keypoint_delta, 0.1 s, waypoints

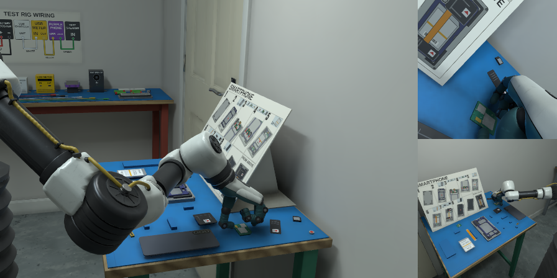R 99 478 881, 3 99 -10, 95 0 32, 26, tips 16 19 106, 16 76 107, 6 44 74, -10 40 66, -21 39 60. Base. Camera 480, 1 28 96, 100 -4 0

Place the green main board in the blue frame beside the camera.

R499503499506499503498499500t501500500m500500500r500500500l500500500 B500500500
